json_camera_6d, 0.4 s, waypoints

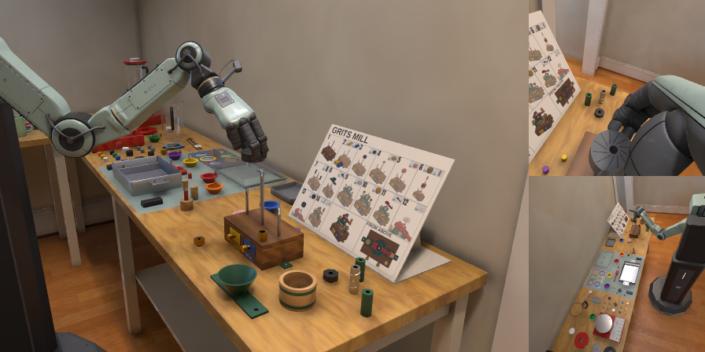R -29 -62 1070, 30 83 46, 46 30 -84, 49, tips 19 19 148, 31 88 150, 8 87 149, -14 51 67. Base. Camera 1327, 0 -94 -33
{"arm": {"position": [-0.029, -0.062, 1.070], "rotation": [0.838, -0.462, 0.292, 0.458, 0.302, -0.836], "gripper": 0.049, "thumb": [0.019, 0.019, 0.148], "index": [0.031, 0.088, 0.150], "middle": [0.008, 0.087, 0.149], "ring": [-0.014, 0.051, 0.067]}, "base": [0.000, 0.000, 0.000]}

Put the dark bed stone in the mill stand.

{"arm": {"position": [-0.007, -0.045, 1.053], "rotation": [0.868, -0.440, 0.230, 0.386, 0.305, -0.871], "gripper": 0.034, "thumb": [0.020, 0.033, 0.146], "index": [0.030, 0.082, 0.149], "middle": [0.008, 0.080, 0.147], "ring": [-0.014, 0.051, 0.067]}, "base": [0.000, 0.000, 0.000]}
